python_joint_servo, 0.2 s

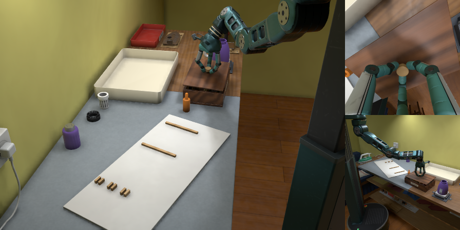R joints 23 51 47 42 -98 89, 625 -145 908, 7 1 -100, -29 -96 -3, 21, tips 0 -18 152, 16 9 152, -17 10 152. Torso joints 685. Base. Camera -535 822 1616, 70 -47 -53, -56 -83 -1
arm.servo_j([0.401, 0.894, 0.822, 0.740, -1.703, 1.549])
arm.gripper.move(0.021)
arm.move_thumb(0.000, -0.018, 0.152)
arm.move_index(0.016, 0.009, 0.152)
arm.move_middle(-0.017, 0.010, 0.152)
torso.move(0.685)
base.move(0.000, 0.000, 0.000)

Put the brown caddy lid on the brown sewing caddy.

arm.servo_j([0.402, 0.888, 0.814, 0.741, -1.695, 1.533])
arm.gripper.move(0.006)
arm.move_thumb(0.000, 0.004, 0.140)
arm.move_index(-0.011, -0.006, 0.133)
arm.move_middle(0.010, -0.006, 0.133)
